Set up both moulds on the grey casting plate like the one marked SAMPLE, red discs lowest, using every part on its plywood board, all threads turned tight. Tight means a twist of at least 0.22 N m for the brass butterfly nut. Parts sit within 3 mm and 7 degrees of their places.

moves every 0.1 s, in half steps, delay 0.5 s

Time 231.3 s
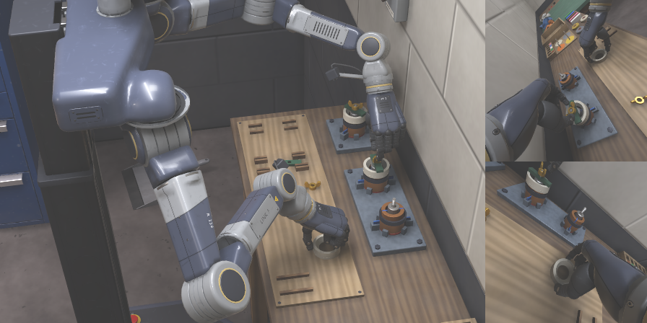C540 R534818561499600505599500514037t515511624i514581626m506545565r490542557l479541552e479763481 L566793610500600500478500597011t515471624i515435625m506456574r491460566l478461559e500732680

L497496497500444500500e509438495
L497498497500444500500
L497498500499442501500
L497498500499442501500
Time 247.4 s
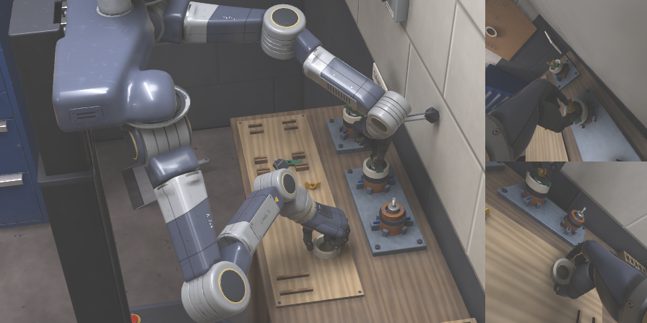C540 R534818561499600505599500514036t515511624i515581625m506545565r490542557l479541552e478762481 L566797610499600500509500400011t515471624i515435625m506456574r491460566l478461559e513726634

L497498503500552500500
L497498503500552500500
L497498500499552499500t499498500e495480541
L497498500499552499500t498498501
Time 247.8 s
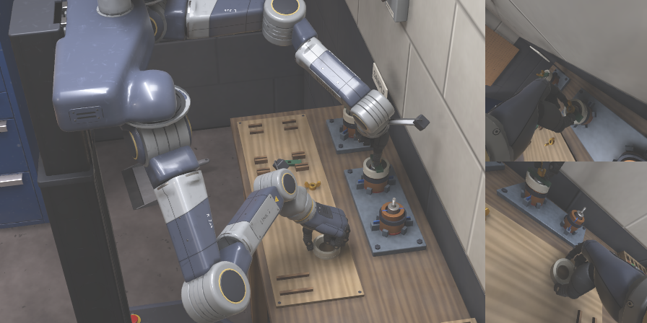C540 R534818561499600505599500514036t515511624i515581625m506545565r490542557l479541552e478762481 L566797610499600500471500404011t516472624i515435625m506456574r491460566l478461559e514722644

L499496501500552500500
L499498501500552500500i500501500
L499498501499550499500e486484543
L499498501499550499500
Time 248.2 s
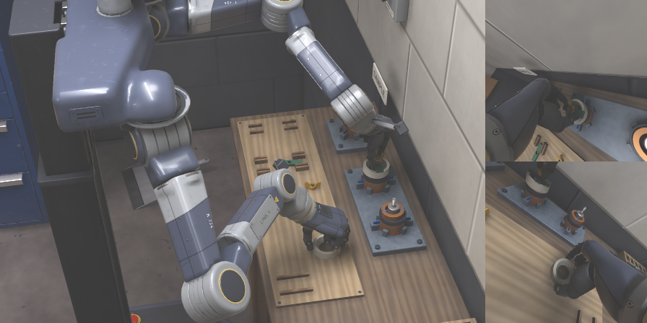C540 R534818561499600505599500514036t515511624i515581625m506545565r490542557l479541552e478763481 L566797610499600501436500423011t516472624i515435625m506456574r491460566l478461559e512718654

L499498501499552499500t499499499i500502500
L499498501499552499500e482490542
L499498501500552500500
L497498500500552500500
